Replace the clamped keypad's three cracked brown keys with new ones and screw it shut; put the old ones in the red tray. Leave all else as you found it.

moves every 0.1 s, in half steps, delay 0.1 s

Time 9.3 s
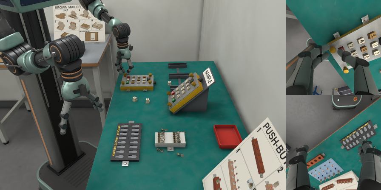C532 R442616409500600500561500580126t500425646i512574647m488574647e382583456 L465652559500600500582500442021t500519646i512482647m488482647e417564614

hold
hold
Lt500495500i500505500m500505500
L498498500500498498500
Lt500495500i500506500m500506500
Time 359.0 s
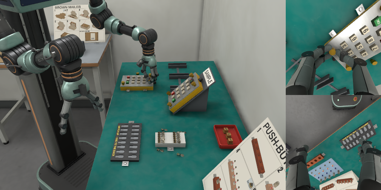C532 R442616409500600500561500579126t500425646i512574647m488574647e382583456 L499654536500600500438500579007t500513645i512489646m488489646e437582585

L500498500500612500500t500491497i500509497m500506498
L500500500502612500500
L500500500502612500500
L500500500500612500500
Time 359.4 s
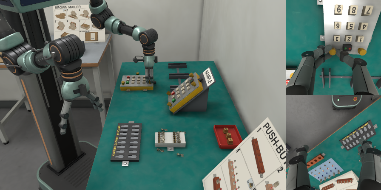C532 R442616409500600500561500579126t500425646i512574647m488574647e382583456 L500654536500600500518500598007t500514645i512489646m488489646e438582585

L500500500500614500500
L500500498500612500500
L500500498500612500500
L500500498500612500500
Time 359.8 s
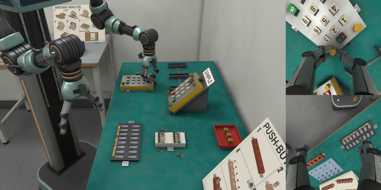C532 R442616409500600500561500579126t500425646i512574647m488574647e382583456 L500654536500600500585500553007t500514645i512489646m488489646e438582585

L500500498500614498500
L497500497500612498500
L498500498500580498500
L498500498500534500500
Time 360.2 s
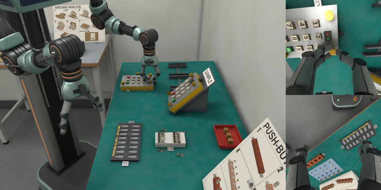C532 R442616409500600500561500579126t500425646i512574647m488574647e382583456 L500654536500600500596500472007t500514645i512489646m488489646e438583584

hold
hold
L498498500500500500500
hold
hold
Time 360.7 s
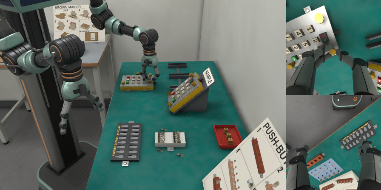C532 R442616409500600500561500579126t500425646i512574647m488574647e382583456 L500654536500600500590500457007t500514645i512489646m488489646e438583584

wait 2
Lt500495498i500504498m500503499
L498500500500490500500t500499500i500501500m500501500
L498498500500450500500t500502500i500498500m500498500
L498496502500410498500t500503500i500497500m500497500
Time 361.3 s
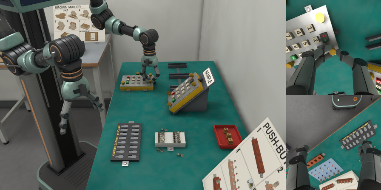C532 R442616409500600500561500579126t500425646i512574647m488574647e382583456 L500654536500600500593500464009t500514646i512488647m488489646e438583584

L498494502500390498500t500504500i500496500m500496500
L498494502500388500500
L497496503500390500500t500501500i500498500
L497498503500390500500i500497500m500498500
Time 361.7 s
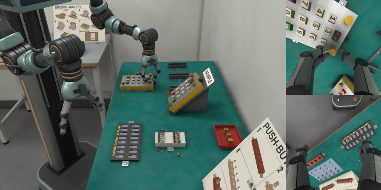C532 R442616409500600500561500579126t500425646i512574647m488574647e382583456 L500653536500600500590500543016t500518646i512485647m488485647e438582585

L496498501498388500500i500498500
L496498501498388500500
L496498501500386500500t500501500m500499500
L496498501500388500500
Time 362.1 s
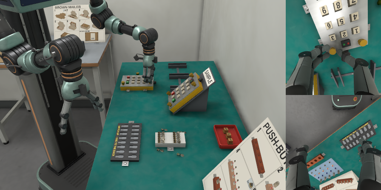C532 R442616409500600500561500579126t500425646i512574647m488574647e382583456 L500653536500600500529500596018t500518646i512483647m488483647e438582586

L496498499500388500500
L496498499500386500500
L496498499500386500500
L498498498500388500500
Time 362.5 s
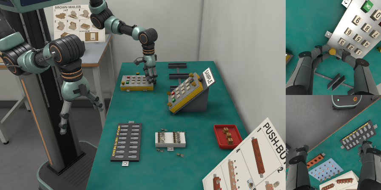C532 R442616409500600500561500579126t500425646i512574647m488574647e382583456 L499653536500600500448500586019t500519646i512483647m488483647e438582585

L498498498500386500500
L498498498500388498500
L498498498500390498500
L498498498498388500500
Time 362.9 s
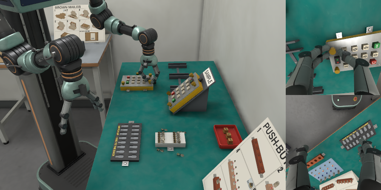C532 R442616409500600500561500579126t500425646i512574647m488574647e382583456 L499653536500600500402500518019t500519646i512483647m488483647e437582585

L500498498498388500500
L500498498500386500500
L500498498500388500500
L500498500500390500500
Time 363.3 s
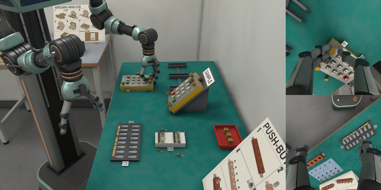C532 R442616409500600500561500579126t500425646i512574647m488574647e382583456 L499653535500600500421500439019t500519646i512483647m488483647e437583585

L500498500500388500500
L500500500500386500500
L500500500500388500500
L500500502500390500500
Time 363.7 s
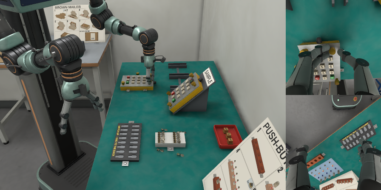C532 R442616409500600500561500579126t500425646i512574647m488574647e382583456 L500653535500600500492500400019t500519646i512483647m488483647e438583584

L500502502500388500500
L500502500500420500500
hold
L498498500500494498500
